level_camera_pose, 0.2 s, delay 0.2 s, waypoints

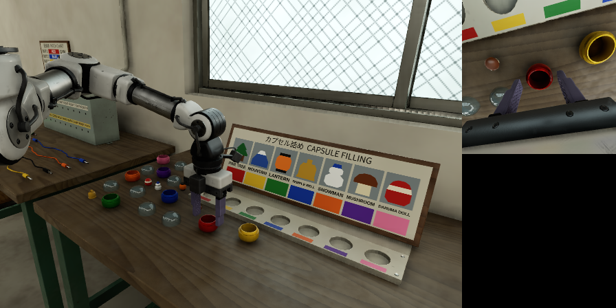R -49 378 634, 0 100 1, 80 0 -60, 62. Base. Camera 416, 1 33 94, 100 -2 0
R488594409500600501580500440062 B500500500

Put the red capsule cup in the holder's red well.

R488597409
